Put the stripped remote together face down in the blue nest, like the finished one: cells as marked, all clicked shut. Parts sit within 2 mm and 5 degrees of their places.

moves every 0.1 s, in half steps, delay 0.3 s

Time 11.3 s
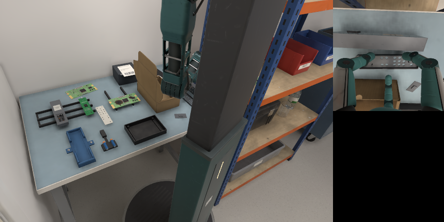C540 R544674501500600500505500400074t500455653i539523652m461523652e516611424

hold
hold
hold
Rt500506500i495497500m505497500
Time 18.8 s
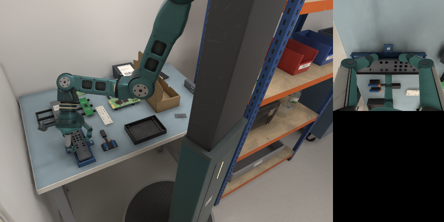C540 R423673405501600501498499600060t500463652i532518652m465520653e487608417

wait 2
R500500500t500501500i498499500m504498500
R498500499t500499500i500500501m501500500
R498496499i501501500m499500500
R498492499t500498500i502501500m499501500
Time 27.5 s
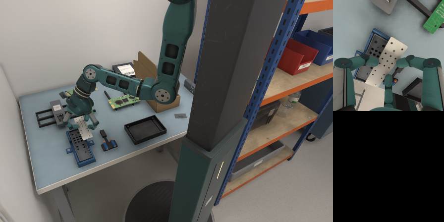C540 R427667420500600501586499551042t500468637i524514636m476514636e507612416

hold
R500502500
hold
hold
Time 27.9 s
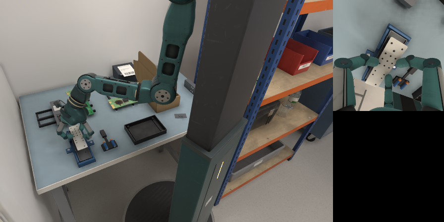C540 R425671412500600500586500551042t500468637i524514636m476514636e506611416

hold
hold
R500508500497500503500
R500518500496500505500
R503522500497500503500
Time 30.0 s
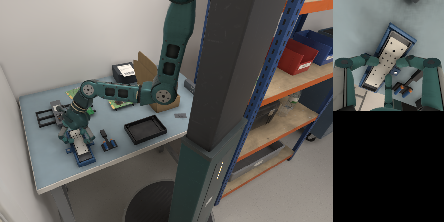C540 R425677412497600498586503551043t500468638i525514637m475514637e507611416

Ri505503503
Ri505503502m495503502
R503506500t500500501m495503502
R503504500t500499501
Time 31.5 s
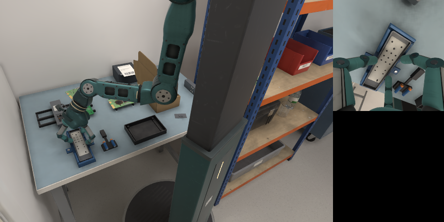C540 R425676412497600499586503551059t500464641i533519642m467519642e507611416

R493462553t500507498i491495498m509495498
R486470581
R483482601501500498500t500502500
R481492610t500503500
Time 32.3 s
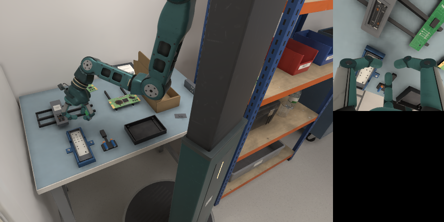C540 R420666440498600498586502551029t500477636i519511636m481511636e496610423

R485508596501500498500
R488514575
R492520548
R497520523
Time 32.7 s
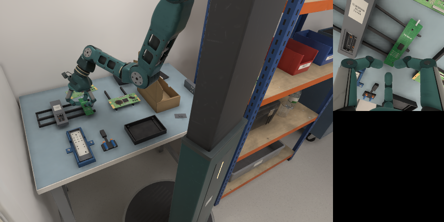C540 R417667460499600499586501551028t500478636i519511636m481511636e488607431

R499510507
R499502502
hold
hold
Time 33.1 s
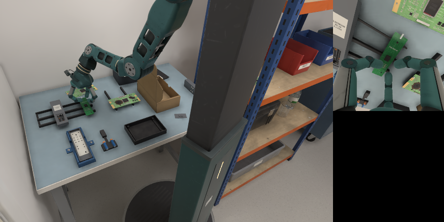C540 R416671470500600499586500551028t500478636i519511636m481511636e482603439

hold
hold
hold
R501512498
R501524498
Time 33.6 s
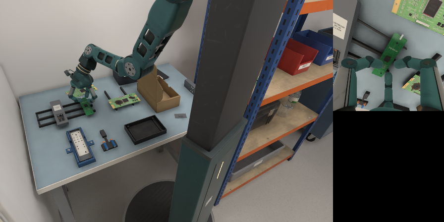C540 R415671470500600500586500551028t500478636i519511636m481511636e482603439

R500528500
R499528502
R499524502
R500516500
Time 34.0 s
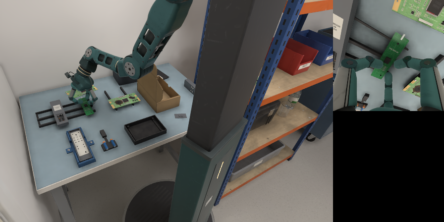C540 R416675470500600500586500551028t500478636i519511636m481511636e481602440

R500508500
hold
hold
R500500500t500502500i498499500m502499500
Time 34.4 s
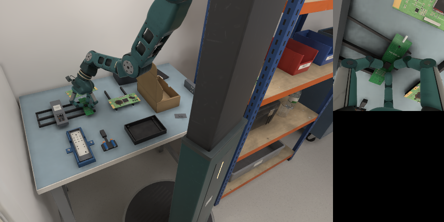C540 R415679470500600500586500551028t500478636i519511636m481511636e480601440

Rt500508500i493496500m507496500
Rt500500499i499500500m501500500
Rt500502499i496498498m503498498
Rt500502500i497498500m503498500
hold
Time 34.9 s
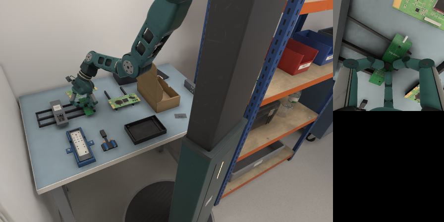C540 R415679470500600500586500551021t500482636i516509636m484509636e480601440

Rt500504501i497498501m503498501
Rt500504500i497498500m503498500
Rt500501499i498499499m502499499
Rt500502498i496498497m504498497
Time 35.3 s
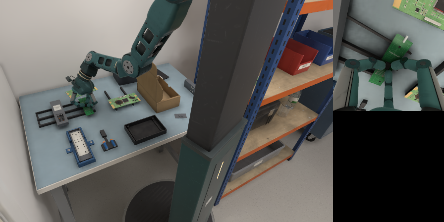C540 R415679470500600500586500551015t500484636i513508636m487508636e480601440

R500502500
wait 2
R500488500
R500474497
R503458484
R506450464
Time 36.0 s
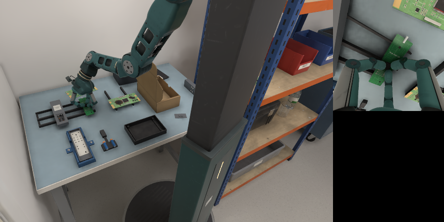C540 R415679470500600500586500551014t500484636i513508637m487508637e480601440

R510454436
R514466409
R517480393
R518492389
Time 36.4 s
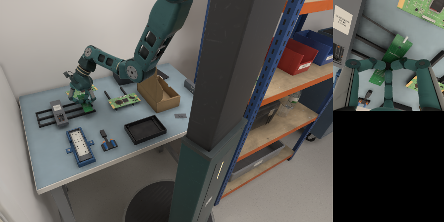C540 R416670464500600500586500551014t500484636i513508637m487508637e484604436

R516498390
R516500390
R518502391
R518506394
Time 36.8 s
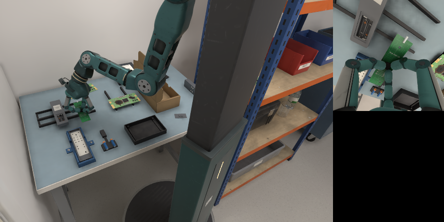C540 R420666441500600500586500551014t500484636i513508637m487508637e494609424

R515512407
R512516425
R506522451
R503524474
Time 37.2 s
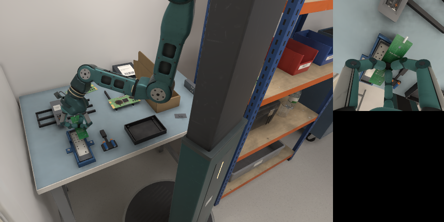C540 R424667418500600500586500551014t500484636i513508637m487508637e503611417

R502516491
R501508498
hold
hold
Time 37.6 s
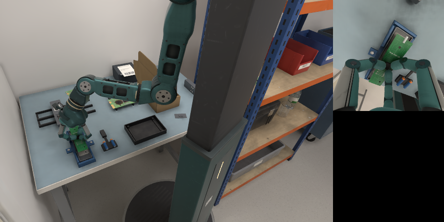C540 R425671408500600500586500551014t500484636i513508637m487508637e506611416

hold
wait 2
R500510500
R500520500
R499522502
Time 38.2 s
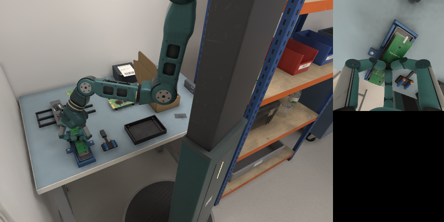C540 R425672408500600500586500551014t500484636i513508637m487508637e506611416

R499520502
R500516500
R500512500
R500506500502498501500
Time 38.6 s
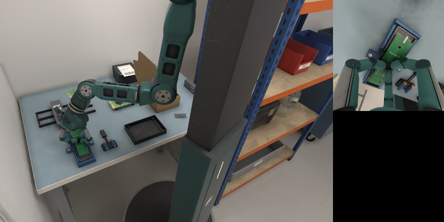C540 R425676409500600500586500551014t500484636i513508637m487508637e506611416

R500502500
hold
hold
R500500500
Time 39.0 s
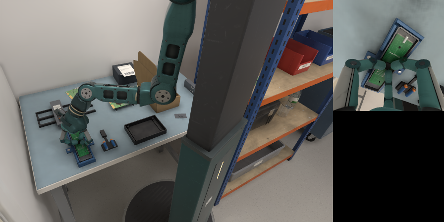C540 R425678409499600500585500552014t500484636i513508637m487508637e506611416

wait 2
Rt500501500i498499499m502499499
Rt500501500i499500500m501500500
Rt500499500i501501500m499501500
Rt500498500i502501500m498501500
Rt500497500i503502500m497502500
Rt500496500
hold
Rt500497500
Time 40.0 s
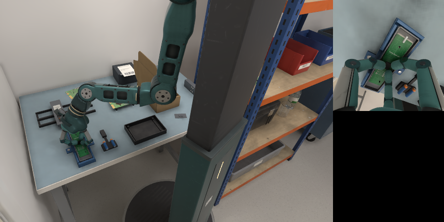C540 R425678409499600500585500552017t500483636i514508637m486508637e506611416

hold
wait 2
R500482500t500493501i505503500m495503500
R496462505t500486502i510506500m490506500
R484444520t500486504i514508504m486508504
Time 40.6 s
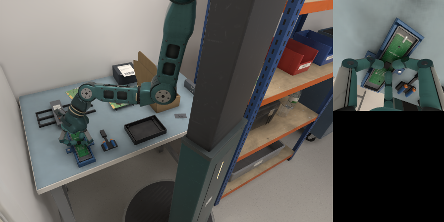C540 R425678409499600500585500552022t500479636i516509637m484509637e506611416

R469438539t500487510i516509512m484509512
R453448562t500488514i514508515m486508515
R441468581500500497500t500492511i510506511m490506511
R434484588
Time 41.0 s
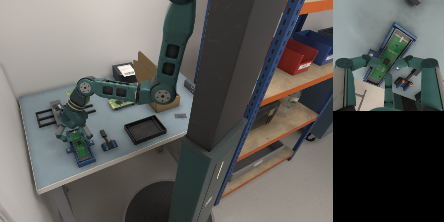C540 R424671410499600500585500552043t500468638i524514638m476514638e505611416

R430494590
R432500591
R434502588t500498500
R439506582502502501500
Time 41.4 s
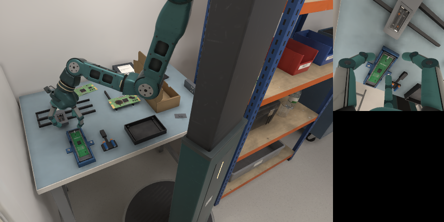C540 R412663426500600500585500552073t500456652i539523652m461523652e491609420

R447510573
R463518550
R479522527
R492516509
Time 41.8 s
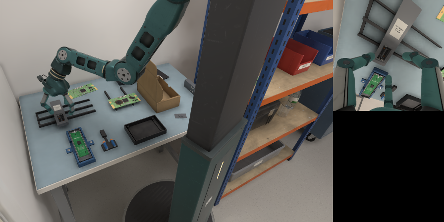C540 R397663445501600500586500552074t500455652i539523652m461523652e473601431

R497506503
hold
hold
hold
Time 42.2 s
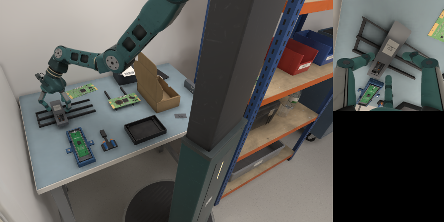C540 R391667453500600500586500551075t500455653i539523652m461523652e466595436

hold
hold
R501512498
R501524498
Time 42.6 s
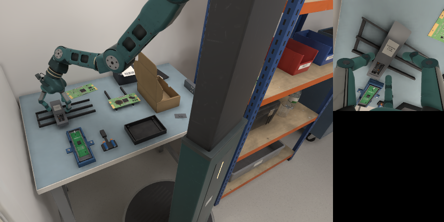C540 R391667453500600500586500551075t500455653i539523652m461523652e466595436

R500530500
R500528500
R502522501
R502516501
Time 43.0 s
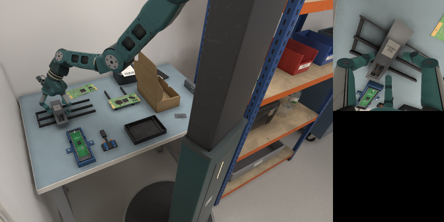C540 R392671453500600500586500551075t500455653i539523652m461523652e465594436

R500508500
R500504500
hold
hold
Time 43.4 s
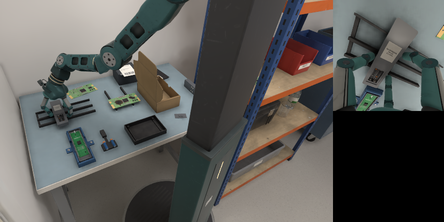C540 R392675453500600500586500551075t500455653i539523652m461523652e463592437

hold
Rt500506494i495497494m505497494
Rt500510489i490494487m510494487
Rt500511488i492495491m508495491
Rt500506498i497499501m503499501
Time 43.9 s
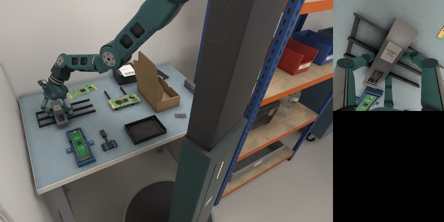C540 R392676453500600500586500551072t500456652i538522652m462522651e463592437

Rt500505504i495497504m505497504
Rt500505504i494496503m506496503
Rt500508498i492495497m508495497
hold
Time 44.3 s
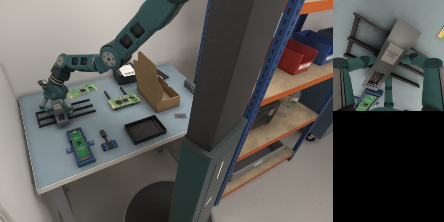C540 R392676453500600500586500551061t500460646i533519647m467519647e463592437

hold
R500484500i496498498m504497498
R503468497
R515454481
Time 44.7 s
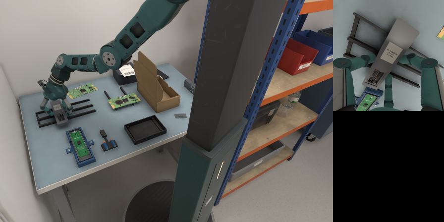C540 R392676453500600500586500551057t500459647i530517646m470517646e463592437

R531448461
R551456436
R569470414
R578486403498500499500
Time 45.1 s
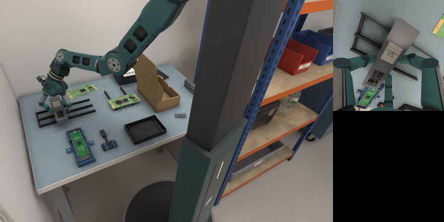C540 R394668450500600500586500551057t500459647i530517646m470518646e467596435

R579496402
R578502403
R575504406
R568510416i497497499m504496499
